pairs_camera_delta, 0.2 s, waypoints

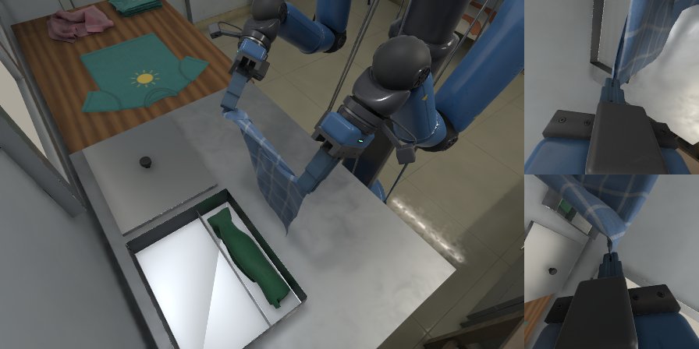R -70 -149 642, -38 92 -8, 28 3 -96, 2. L 80 13 522, -51 75 42, 62 -1 78, 2. Base. Camera 729, 2 -58 -81

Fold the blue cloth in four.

R: position x=-17 y=-9 z=+14 rotation rx=+2.2 ry=+15.8 rz=+5.3 grip=-2 | L: position x=-17 y=-9 z=+16 rotation rx=+1.1 ry=+1.0 rz=-0.6 grip=-2 | base forward=+0 left=+0 turn_left=+0.0
